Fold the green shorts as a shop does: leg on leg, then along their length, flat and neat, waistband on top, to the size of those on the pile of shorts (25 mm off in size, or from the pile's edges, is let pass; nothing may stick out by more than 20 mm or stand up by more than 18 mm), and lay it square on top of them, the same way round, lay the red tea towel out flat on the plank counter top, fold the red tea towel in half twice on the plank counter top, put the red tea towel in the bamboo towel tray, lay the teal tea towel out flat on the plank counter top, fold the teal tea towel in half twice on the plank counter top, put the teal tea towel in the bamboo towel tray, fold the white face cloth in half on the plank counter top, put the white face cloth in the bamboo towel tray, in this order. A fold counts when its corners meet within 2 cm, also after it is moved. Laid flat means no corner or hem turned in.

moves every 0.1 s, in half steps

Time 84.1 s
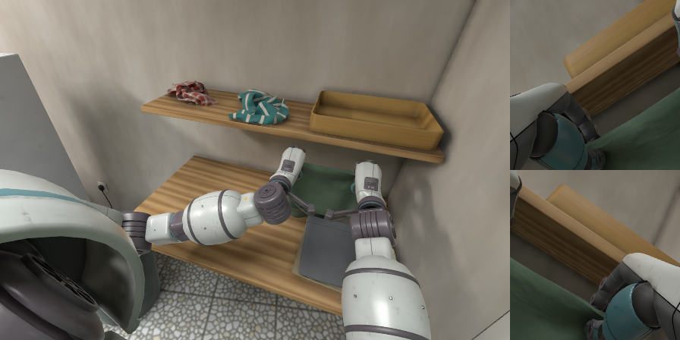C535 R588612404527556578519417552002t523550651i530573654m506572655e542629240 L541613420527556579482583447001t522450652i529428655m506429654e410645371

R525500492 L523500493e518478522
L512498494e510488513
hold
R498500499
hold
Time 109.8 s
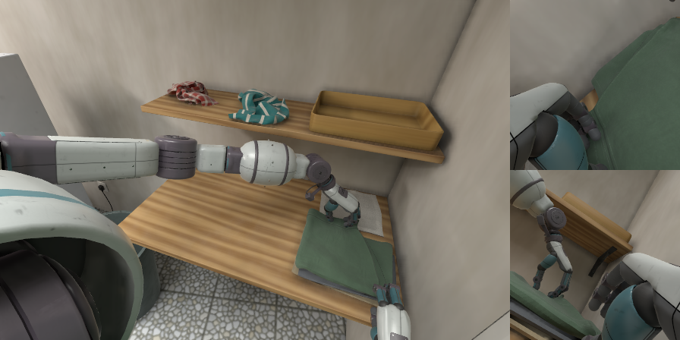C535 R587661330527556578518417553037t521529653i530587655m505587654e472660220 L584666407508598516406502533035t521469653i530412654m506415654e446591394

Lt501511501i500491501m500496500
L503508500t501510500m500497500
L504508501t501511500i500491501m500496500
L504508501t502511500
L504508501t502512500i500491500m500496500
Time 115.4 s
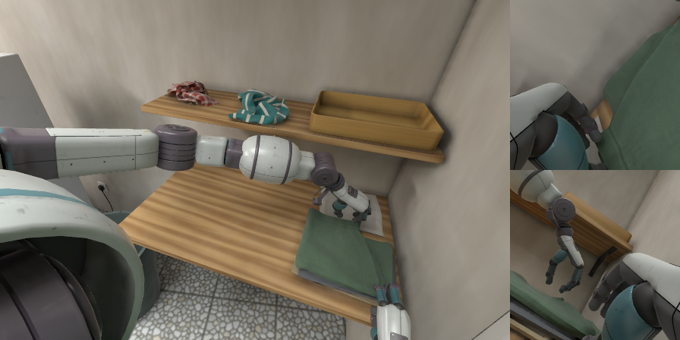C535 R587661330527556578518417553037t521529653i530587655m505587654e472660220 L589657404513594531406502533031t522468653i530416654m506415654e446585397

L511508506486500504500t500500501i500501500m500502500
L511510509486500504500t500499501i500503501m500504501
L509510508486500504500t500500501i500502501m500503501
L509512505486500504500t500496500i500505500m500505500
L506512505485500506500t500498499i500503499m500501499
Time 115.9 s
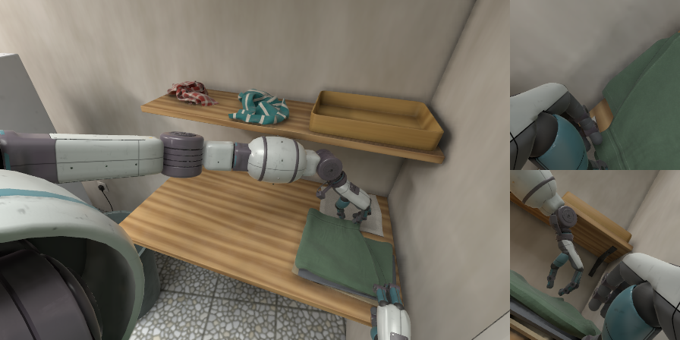C535 R587661330527556578518417553037t521529653i530587655m505587654e472660220 L591659405510598518406503533023t522464653i530421655m506421655e453586390

L505514504485500506500t500492498i500506498m500503499
L505514504488500506500t499500500i500501500m500501500
L502516501492500504500t499499501i500502501m500504501
L500516500t500500501
L499520502t500497500i500502500m500501500
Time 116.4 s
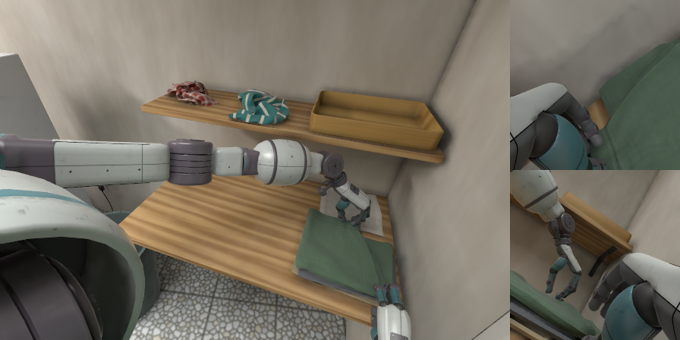C535 R587662330527556578518417553037t521529653i530587655m505587654e472660220 L592663405506599509406503533015t521460653i530425655m506425655e460585380

L499520502t501488497i500508498m500504498
L500518500t501487496i500509497m500505498
L500514500t501491498i500506498m500504499
L500510500t500497499i500503499m500501500
Lt500501500i500501500
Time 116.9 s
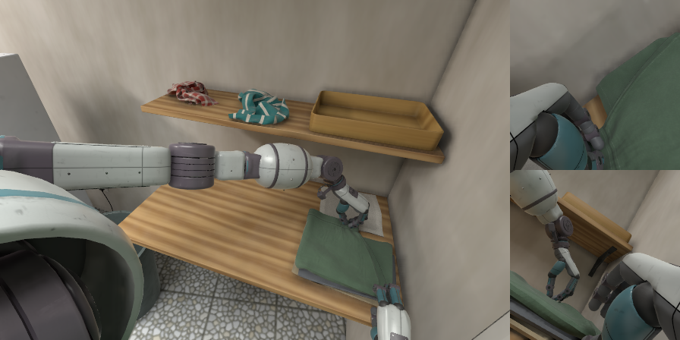C535 R587661330527556578518417553037t521529653i530587655m505587654e472660220 L592666405506599509406503533001t522451651i530430653m506429653e462586377

L499508502t500502501i500500501
Lt500503502i500499501m500499501
Lt500504502
Lt500503501
hold
Lt500503501
Lt500505501i500497501m500499500
Lt500507501i500494501m500496500
Lt500508501i500493501m500495501
Lt500508502i500493501
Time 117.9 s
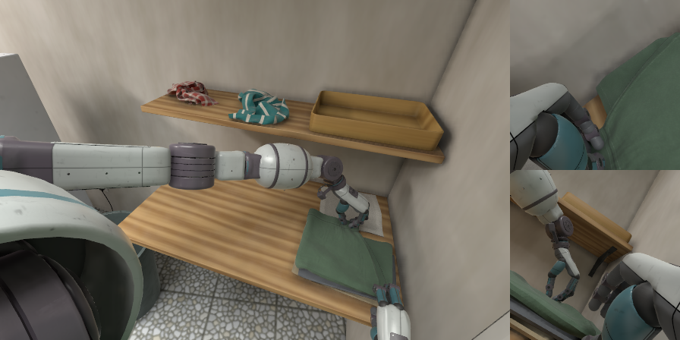C535 R587661330527556578518417553037t521529653i530587655m505587654e472660220 L592666405506599509406503533007t521455652i530428654m506425654e462586377

Lt500508502i500493501
Lt500510502i500492501m500497500
Lt500512501i501491501m500496500
Lt500512502i501492502m500496500
Lt500512502i501492502m500497500
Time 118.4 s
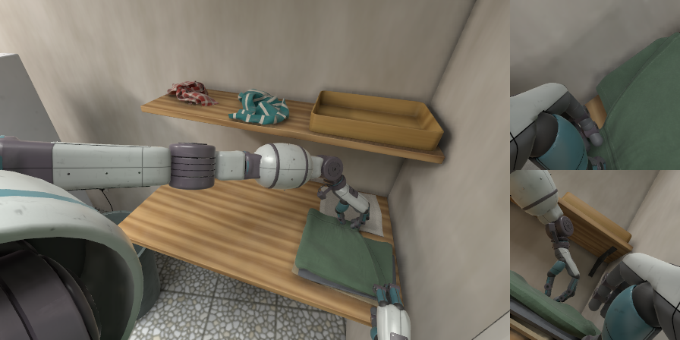C535 R587661330527556578518417553037t521529653i530587655m505587654e472660220 L592666405506599509406503533016t521458652i530423653m506422654e462586376

Lt500514502i500490502m500495500
L499510502t500515501i500490501m500497500
Lt500515501i500490501
Lt501516502i500490501m500499500
Lt501518502i500487501m500497500
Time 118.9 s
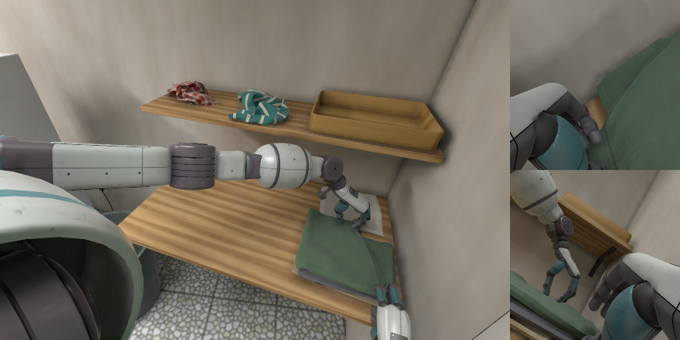C535 R587661330527556578518417553037t521529653i530587655m505587654e472660220 L592666405506599509406503533028t521466652i530418654m506417654e463585376

Lt501517502i500487501
Lt501517502i500489501m500496501
Lt501515501i500494500m500497500
Lt501515500i500501500m500496500
Li500505500m500497500
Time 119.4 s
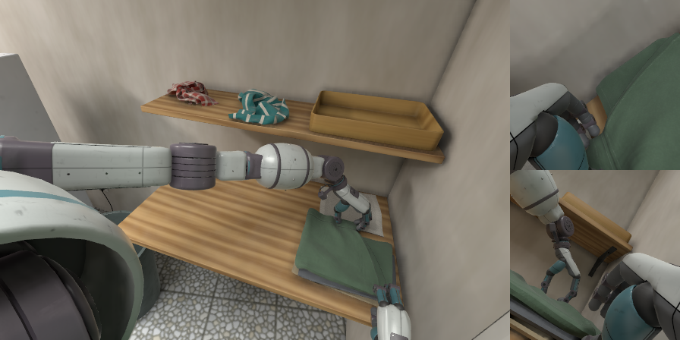C535 R587661330527556578518417553037t521529653i530587655m505587654e472660220 L592666405506599509406502533048t521477653i530404655m506412654e463585376

L496512505t502513500i500503500m500496500
Lm500497500
Lt502512500i500498499m500495500
Lt502511501i500498500
Lt502509501m500498500
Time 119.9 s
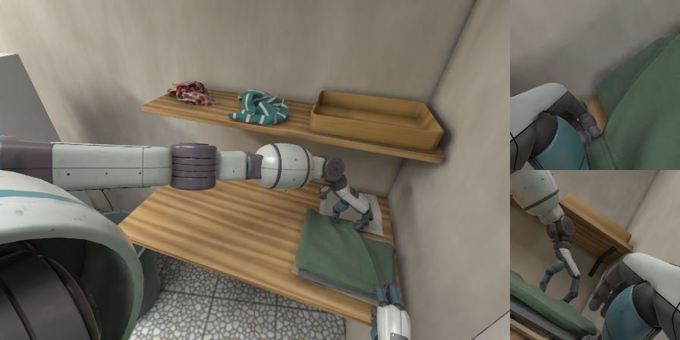C535 R587661330527556578518417553037t521529653i530587655m505587654e472660220 L592666405505599510406502533056t521483653i530406654m506406654e463585375

Lt501502501i500501500m500501500
Lt501493500i500505500m500503500
Lt501499500i500500499m500499500
Lt500497500i500498500m500499500
Lt500495500i500503500m500502500
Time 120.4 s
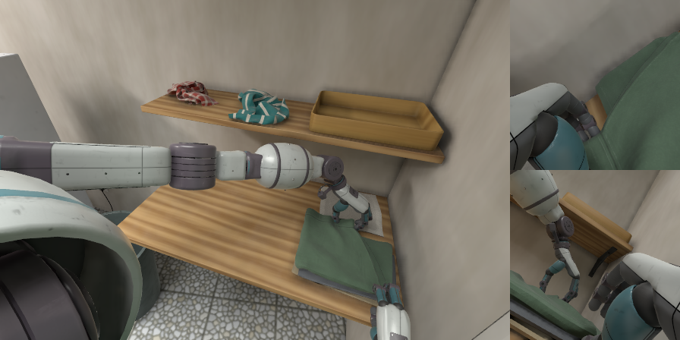C535 R587661330527556578518417553037t521529653i530587655m505587654e472660220 L591666405505599510406501533053t521480653i530407654m506406654e463585375

Lt501492499i500507499m500504499
Li500507499
L502506501t501494500i500503500m500502500
L501500498t500496500
L503490497i500499500
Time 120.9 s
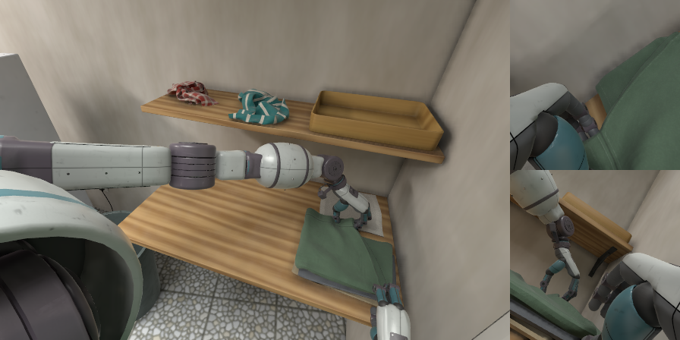C535 R587661330527556578518417553037t521529653i530587655m505587654e472660220 L591666405505599510406501533045t521477653i530413654m506410654e462585377

L503482497t500498500i500497500m500499500
L501480496t500500501i500496500m500498500
L498486493i500499500m500501500
L499490489t500499500m500501500
L500494487t501491499i500505500m500503500
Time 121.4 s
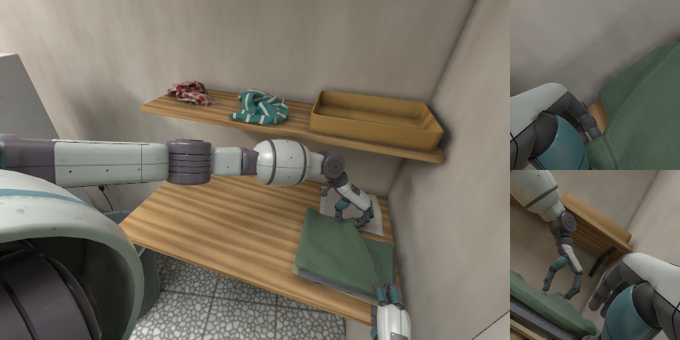C535 R587661330527556578518417553037t521529653i530587655m505587654e472660220 L592662404506599509406502533044t521475654i530411654m506410654e459586382

L500496484t500496500i500500501
L499498482t500497500i500503500m500504500e487500516
L498496480t500498500i500503500m500504500e489498517
L495498481t500495499m500501500
L495498481t500501500i500499500
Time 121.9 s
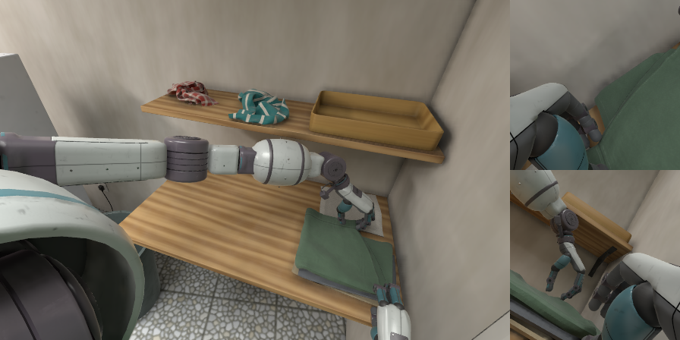C535 R587661330527556578518417553037t521529653i530587655m505587654e472660220 L591661399506599510406502533032t522468653i530415654m506415654e456586386

L496500479t500498500i500502500m500503500
L498498480t500497500i500504500m500504500
L497498482t500496500i500505500m500504500
L497500485t500497500i500504500m500504500
L497500487t500497500i500504500m500504500
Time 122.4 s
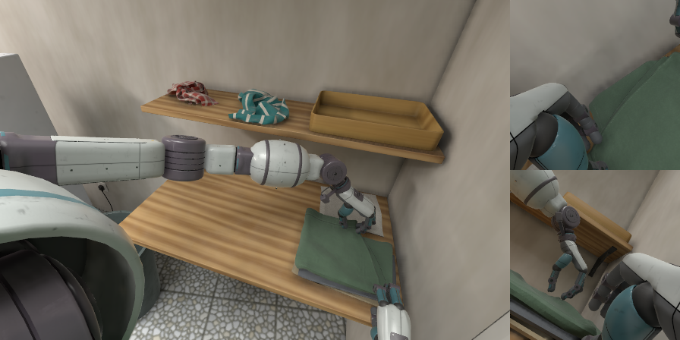C535 R587661330527556578518417553037t521529653i530587655m505587654e472660220 L590661394506599509406502533025t522465653i530420654m506419654e453587388

L499502489t500497500i500504500m500504500
L498506493t499497500i500504500m500504500
L498514496t499497500i500503500m500504500
L500522497t500497500i500502500
L500524497t501495499i500504499
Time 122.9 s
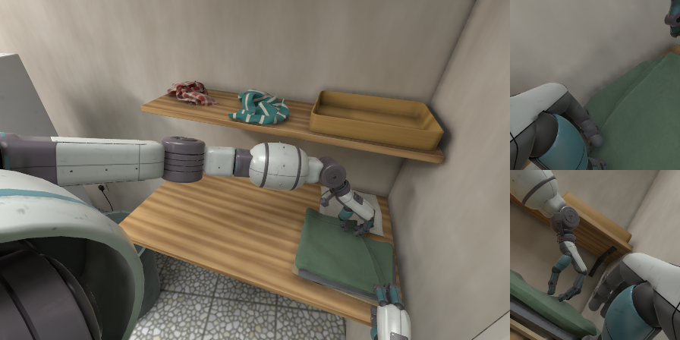C535 R587661330527556578518417553037t521529653i530587655m505587654e472660220 L590663393506599509406502533015t521460653i530425654m506425654e453589388

L498520499t500501500i500501500
L500512500t500501500
Lt500497499i500502499m500501499
Lt501491498i500505498m500503499
Lt501489497i500506498m500503499
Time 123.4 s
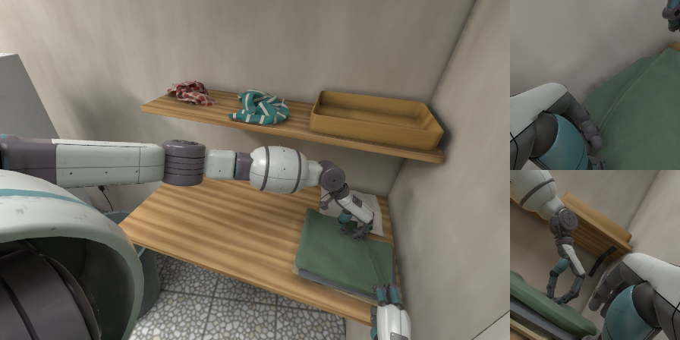C535 R587661330527556578518417553037t521529653i530587655m505587654e472660220 L590665393506599509406503533008t522456652i530429653m506427653e453590387

Lt501491497m500503499
Lt500495499
Lt500499500i500501500
L500502500t500501501m500499501
Lt500505502i500497501m500497501
Lt499510503i500493502m500495502
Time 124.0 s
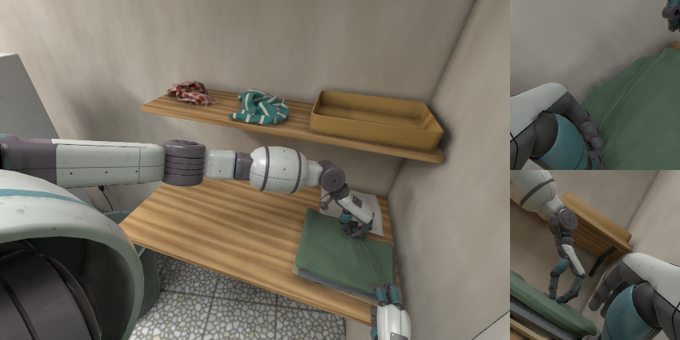C535 R587661330527556578518417553037t521529653i530587655m505587654e472660220 L590666393506599509406502533000t522450651i530431653m506428653e453590387

Lt499510502i500492502m500495501
Lt499509502i500493502
Lt500507501i500494501
Lt500507501i500493501m500498500
L503502500t500508501i500493501m500497501
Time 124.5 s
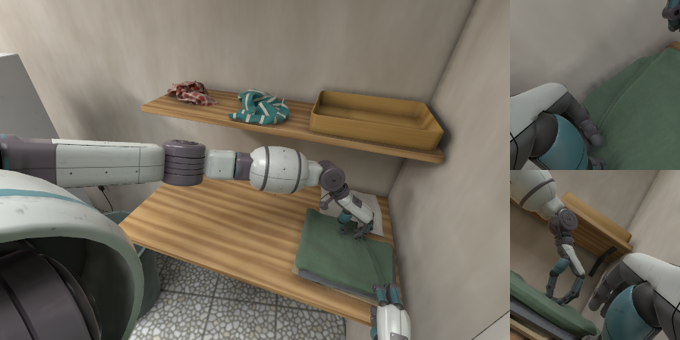C535 R587661330527556578518417553037t521529653i530587655m505587654e472660220 L590665393506599509406502533016t521460653i530424654m506424654e453590387

Li500493501m500498501
Lt500506500m500499500
L500504500t501506500i501493500m500497499
L501504498t501506500
Lm500498500
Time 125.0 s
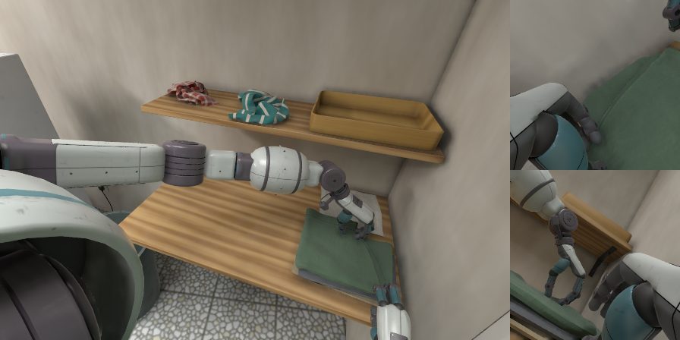C535 R587661330527556578518417553037t521529653i530587655m505587654e472660220 L590666392506599509406502533026t521466653i530419654m506420654e454590386

Lt500503501i500495501
Lt501495500i500502500m500501500
Lt501489498i499506499m500504499
Lt501484496i499509498m500505498
Lt501489497m500504499
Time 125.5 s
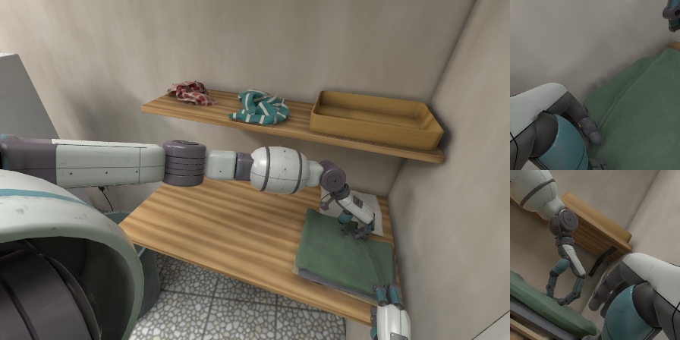C535 R587661330527556578518417553037t521529653i530587655m505587654e472660220 L591666392506599509406502533015t522457651i529422653m506422653e454590386

Lt501496499i500503500m500501500
Lt500505501i501497501m500497501
L502502501t499512503i501493502m500494502
Lt499513503i500492502m500494502
Lt499512502i500492501
